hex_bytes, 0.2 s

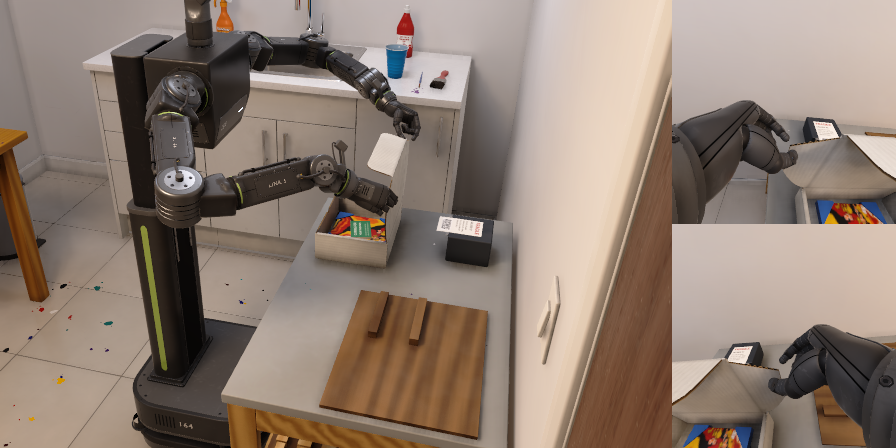R 128 713 1306, 38 66 65, 86 0 -50, 14, tips 12 21 104, 13 58 105, 5 36 62, -8 34 55, -18 33 50. L 215 713 1667, 4 66 -75, -100 0 -6, 6, tips 13 -26 103, 13 -54 104, 5 -36 61, -8 -34 55, -18 -33 49. Base. Camera 1763, 1 51 86, 100 -2 0

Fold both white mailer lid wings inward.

7F77FD89B7AA82A84ED248008008008008008008008008008008008008008008007F980A8A585183F7B0D0C8068168078067ED80980080D80980080D809800800800800800800
